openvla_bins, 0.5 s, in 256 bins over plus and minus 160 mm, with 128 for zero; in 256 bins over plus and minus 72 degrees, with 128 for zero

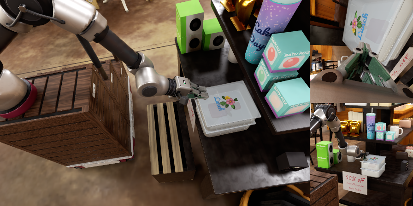R 195 -41 742, 89 11 43, -42 52 74, 0. Camera 794, -14 -50 -85

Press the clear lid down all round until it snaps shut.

138 118 117 128 128 128 0
